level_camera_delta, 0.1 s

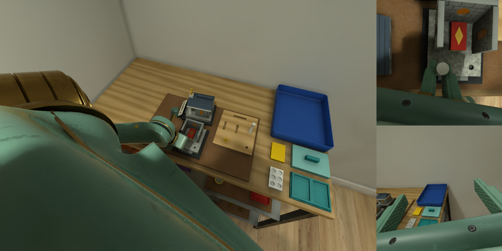R 560 194 -177, 14 7 99, 99 -9 -13, 110. L -36 599 351, 23 89 39, 86 0 -51, 10. Base. Head 46 55. Camera 669, 0 82 58, 100 0 0

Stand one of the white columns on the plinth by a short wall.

R500500500 L500504500500500500490 B500500500
